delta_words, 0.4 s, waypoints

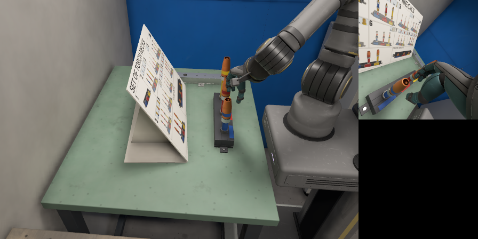R 159 449 649, -2 100 9, -26 -9 96, 40, tips 13 13 104, 20 66 105, 6 66 105. Base. Camera 627, 0 64 77, 100 0 0

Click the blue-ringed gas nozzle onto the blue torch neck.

R left 1 down 1 tipaway 0 close 1t500500500i500500500m500500500 B455500500
